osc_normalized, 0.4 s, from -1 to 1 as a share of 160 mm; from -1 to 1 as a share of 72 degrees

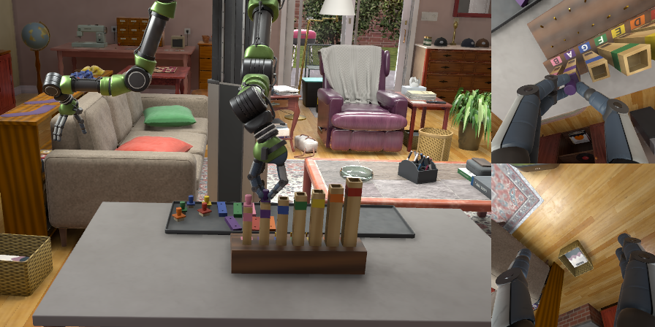R 274 -599 114, 0 0 -100, 100 0 0, 126, tips 0 -75 146, 12 74 147, -12 74 147. L 629 564 221, -1 -4 -100, -7 100 -4, 7, tips 0 11 145, 12 -13 147, -12 -12 146. Base. Camera 1790 1198 722, -81 -49 -31, -53 85 3

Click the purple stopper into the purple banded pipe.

[-0.005, -0.006, -0.002, 0.000, 0.000, 0.000, -1.00, 0.000, 0.000, 0.000, 0.000, 0.000, 0.000, 0.000, 0.000, 0.000, -0.005, -0.006, -0.109, 0.000, 0.000, 0.000, 1.00, 0.000, -0.023, -0.008, 0.000, 0.014, -0.008, 0.000, 0.014, -0.007, 0.000, 0.000, 0.000]
